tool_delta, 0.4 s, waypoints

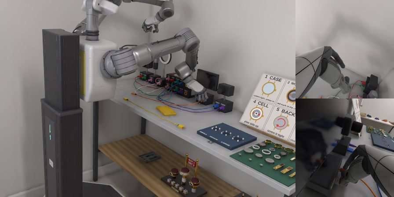R 374 627 1870, 29 93 23, 62 0 -79, 0, tips 18 40 122, 19 60 123, 7 49 68, -11 46 60. L 35 259 2157, 6 81 58, 99 0 -10, 16, tips 16 -28 123, 18 -74 124, 7 -47 80, -11 -43 71. Base. Camera 655, 2 32 95, 100 -6 0

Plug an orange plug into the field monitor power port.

R507501504500500500500t507534479i508470476m500500500r500500500 L500500500500500500499t501500500i500501500m500500500r500500500 B500500500
